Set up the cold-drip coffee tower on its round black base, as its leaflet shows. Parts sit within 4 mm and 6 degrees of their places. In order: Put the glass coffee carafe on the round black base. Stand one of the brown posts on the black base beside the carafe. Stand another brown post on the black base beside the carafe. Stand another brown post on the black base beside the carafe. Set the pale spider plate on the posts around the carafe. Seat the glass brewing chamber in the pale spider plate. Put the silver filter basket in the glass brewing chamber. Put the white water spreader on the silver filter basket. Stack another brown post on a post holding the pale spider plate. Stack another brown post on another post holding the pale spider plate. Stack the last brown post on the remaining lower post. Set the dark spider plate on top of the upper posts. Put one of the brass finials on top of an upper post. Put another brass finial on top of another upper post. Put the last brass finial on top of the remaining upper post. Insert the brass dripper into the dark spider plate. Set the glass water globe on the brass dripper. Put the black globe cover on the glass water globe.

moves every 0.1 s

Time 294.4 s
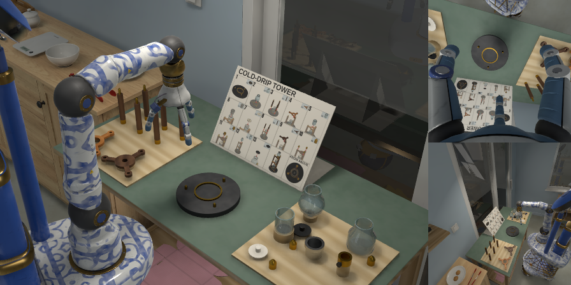C535 R470740609501600500451501587142t500418647i571541647m429541647e417679547

hold
B500497502
B502488508
B504477516
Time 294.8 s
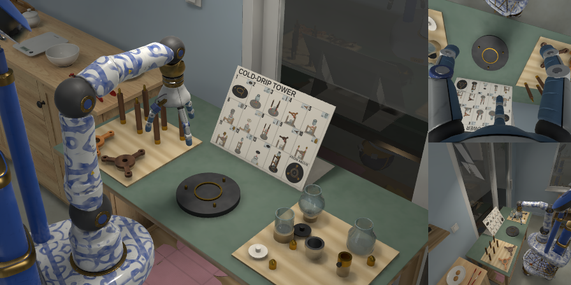C535 R470740608501600499450501586142t500418647i571541647m429541647e418679546

B506466523
B507456530
B509447536
B510442539
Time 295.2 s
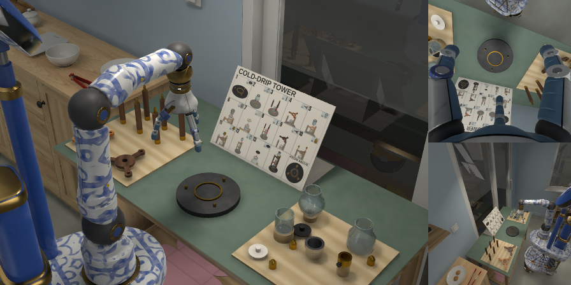C535 R476740598501600500442501581142t500418647i571541647m429541647e428679534

B511438542
B511437542
B510439541
B509443539
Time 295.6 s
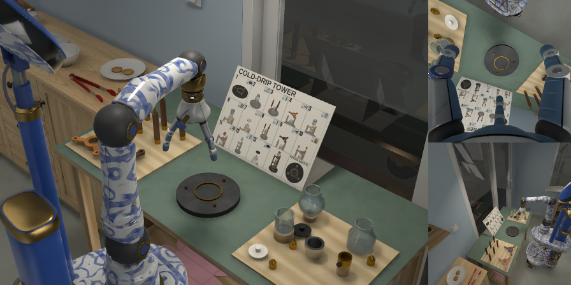C535 R484740588501600500434501575142t500418647i571541647m429541647e446679517

B508450534
B507458528
B505469521
B503480514
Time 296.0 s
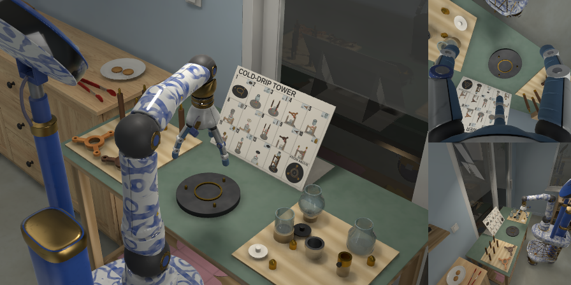C535 R492740581501600500427501569142t500418647i571541647m429541647e459679507

hold
hold
hold
hold
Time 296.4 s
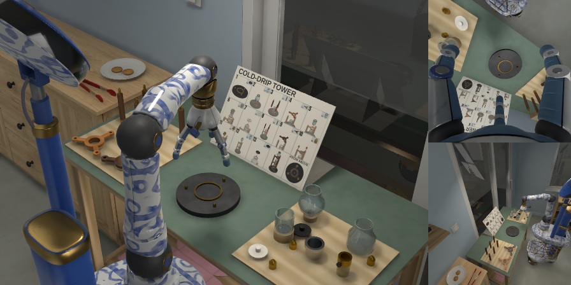C535 R492740580501600500427501568142t500418647i571541647m429541647e460679506

hold
hold
R507502499t500503500i497499500m503499500
R516505497500501500500t500509500i493496500m507496500
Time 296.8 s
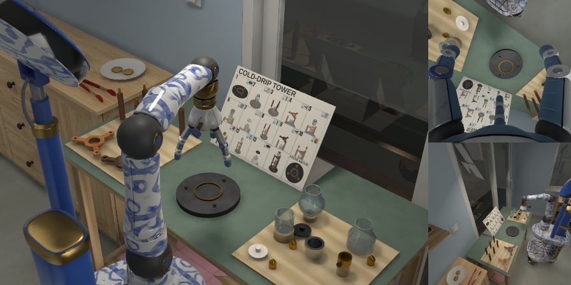C535 R494741580501600500427501568142t500420647i569540647m431540647e460679506

R530510494500503500500t500512500i490494500m510494500
R542514492500504500500t500510500i491494500m509494500
R550516491500505500500t500507500i491495500m509495500
R553517491500506500500t500505500i491495500m509495500
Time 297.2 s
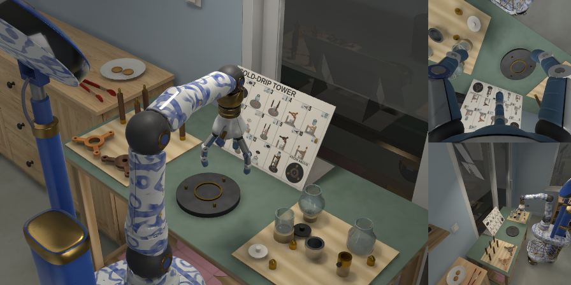C535 R511747577500600500431500573116t500433647i557533647m443533647e464679510

R554518490500507499500t500505500i491495500m509495500
R554518490500508499500t500506500i491495500m509495500
R554518489501508499500t500507500i491495500m509495500
R553518489501508499500t500508500i491495500m509495500
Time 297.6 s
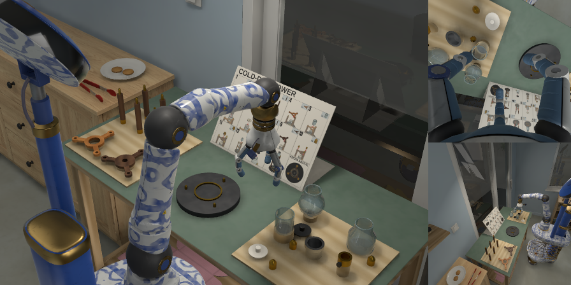C535 R534754573500600500440500580094t500441647i546526647m454526647e473681518

R554518489500509499500t500508500i490494500m510494500
R554518491500509499500t500508500i496498500m504498500
R554519491500509499500t500508500i496497500m504497500
R554520490500509499500t500508500i497498500m503498500
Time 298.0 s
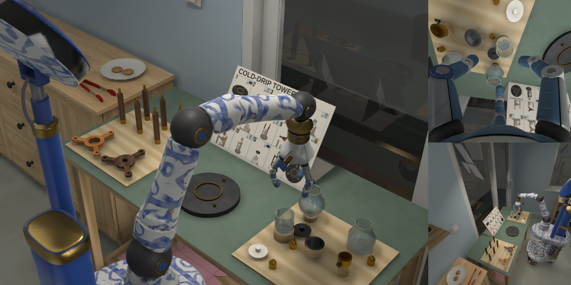C535 R556762569499600500450500587076t500451647i539522647m461522647e486687526

R553519490500509499500t500501499i497498499m503498499
R553519490501509499500t500509498i486492497m514492497
R553520490501508499500t500504500i499500500m501500500
R553520490501507499500t500507499i495497499m505497499
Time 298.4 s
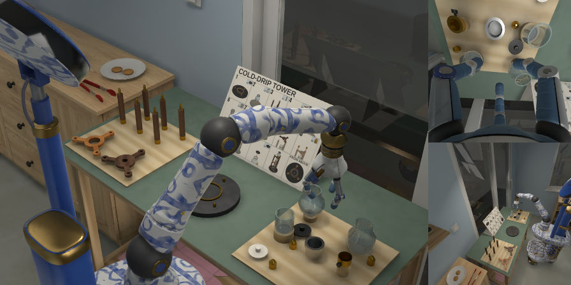C535 R576769566499600500460500592059t500458646i531518646m469518646e503697532

R553520490500507499500t500500501i506503501m494503501
R553521490500506499500
R547521492501505499500
R539519493501504499500
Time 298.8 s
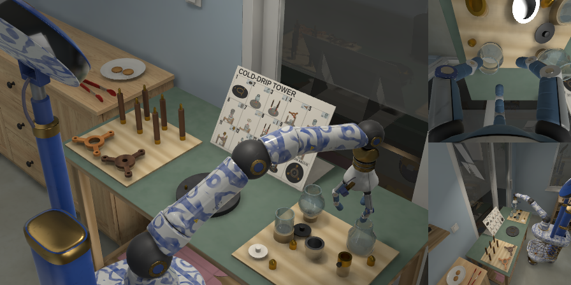C535 R599778562499600500469500595067t500458647i536520647m464520647e521715534

R527514495
R516510498500502499500
R507505500
hold
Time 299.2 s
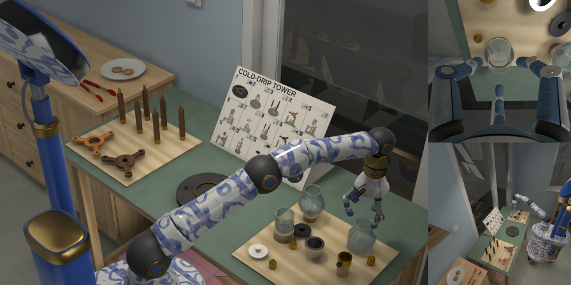C535 R604782561500600500471500596067t500458647i536521647m464521647e528726534

hold
hold
hold
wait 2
R499507499
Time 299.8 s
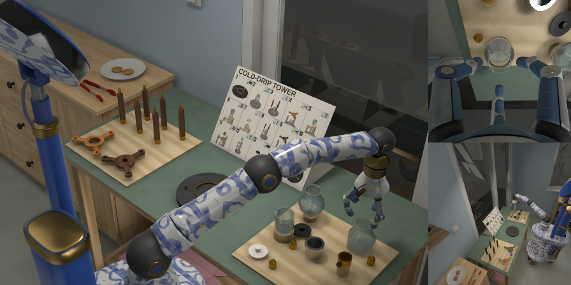C535 R604782561500600500471500596067t500458647i536521647m464521647e528725534

R498514498
R498518498
R499519499t500503500i497499500m503499500
R499515500t500505500i496498500m504498500
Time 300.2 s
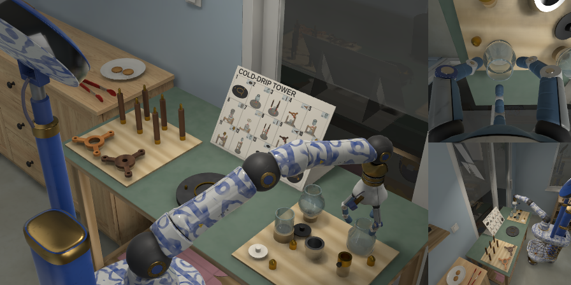C535 R604789560500600500471500596066t500459647i536520647m464520647e527724534

R500509500t500505500i496498500m504498500
R500504500t500506500i496498500m504498500
Rt500506500i496498500m504498500
Rt500506500i496498500m504498500
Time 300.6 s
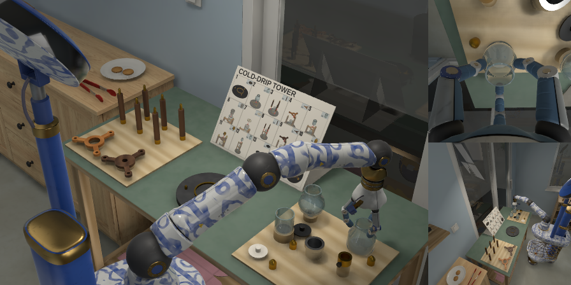C535 R604792560500600500471500596054t500466647i531518647m469518647e527724534

Rt500506500i496497500m504497500
Rt500501500i496497500m504497500
Rt500502499i499500500m501500500
Rt500510496i490494496m510494496
Rt500519493i480489491m520489491
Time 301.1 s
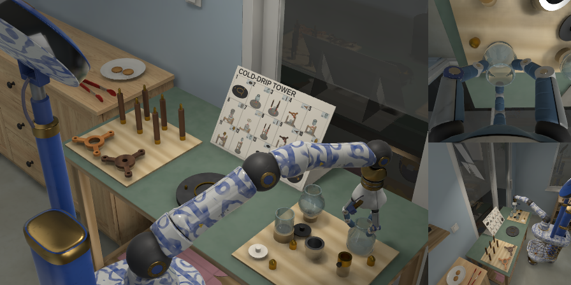C535 R604792560500600500471500596046t500470646i528516646m472516646e527724534

R500499500t500524490i473484486m527484486
R500492500t500522491
R499483500
R497469501i474485487
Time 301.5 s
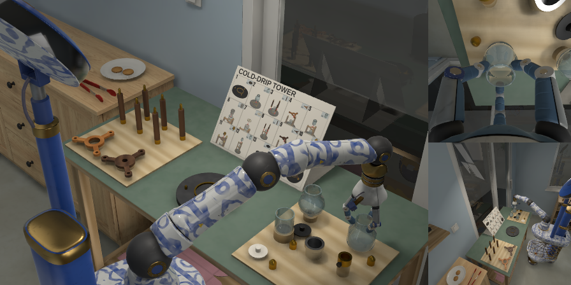C535 R604787560500600500471500596045t500472646i527516646m473516646e527724534

R494457503
R488449506
R481450509
R472454514
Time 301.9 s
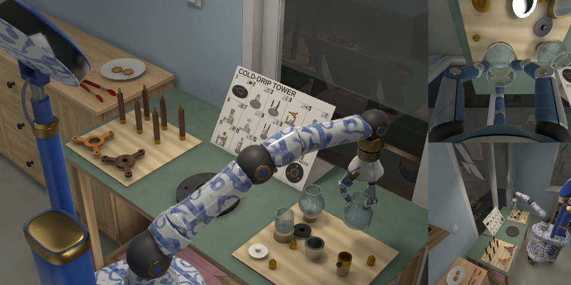C535 R598767563501600500471500596045t500472646i527516646m473516646e524718534

R465460519
R459470522
R455477524e462467508
R452486525e461470507
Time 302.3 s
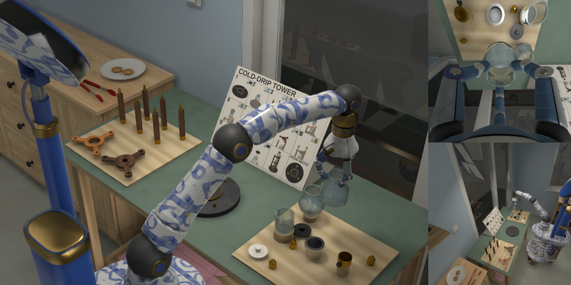C535 R580756572501600500471500596045t500472646i527516646m473516646e510704536

R451492526
R450498526
R450501526
R451505526
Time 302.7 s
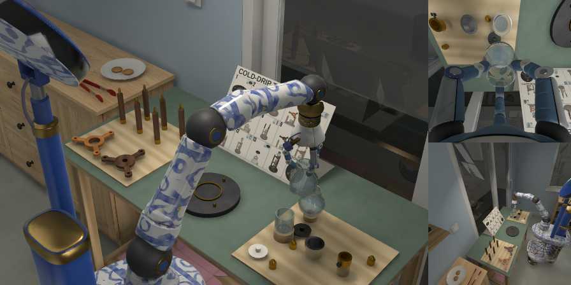C535 R559756583501600500471500596045t500472646i527516646m473516646e494694536

R451508526
R451510525
R452512525
R452514525
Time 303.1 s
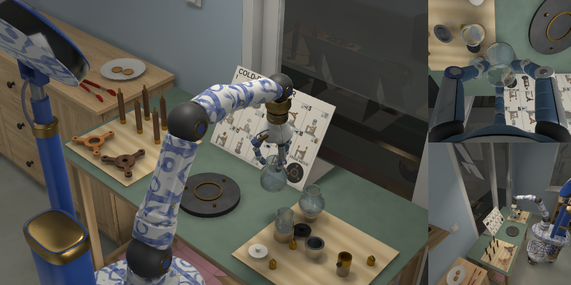C535 R539761594501600500471500596045t500472646i527516646m473516646e484689535

R452516525
R453518524
R454518524500500501500
R454520524
